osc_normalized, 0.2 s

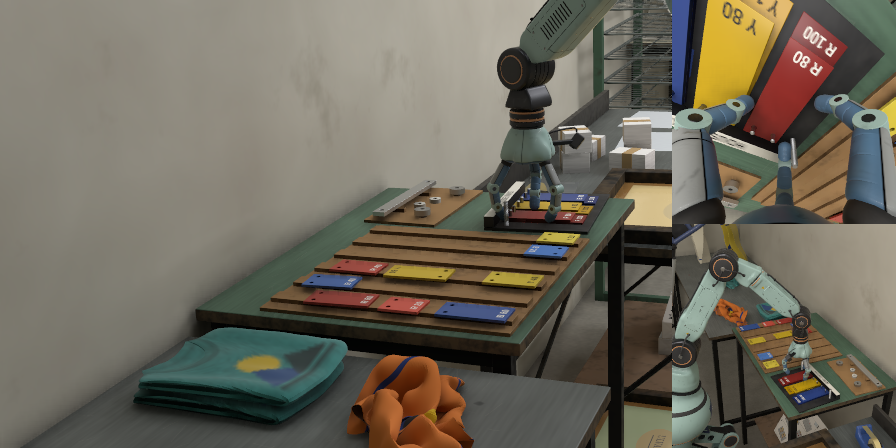R 399 -145 28, 0 0 -100, -9 100 0, 76, tips 0 -46 146, 40 24 146, -38 23 146. Base. Camera -177 1688 559, 45 -85 -27, -89 -45 -7

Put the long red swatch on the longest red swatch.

[-0.005, 0.003, 0.015, 0.000, 0.000, 0.000, -0.14, 0.000, -0.007, 0.002, 0.000, 0.000, 0.000, -0.007, -0.004, 0.006, 0.000, 0.000, 0.000]
